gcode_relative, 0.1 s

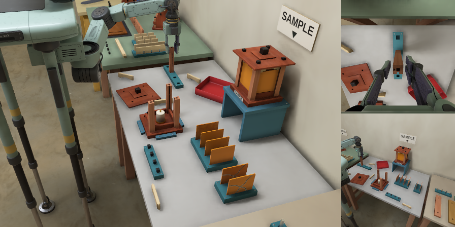R 679 197 155, 0 0 -100, 100 -1 0, 37. Base. Camera 204 -1265 859, 25 77 -59, 95 -30 2

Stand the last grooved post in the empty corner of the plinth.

G4 P0
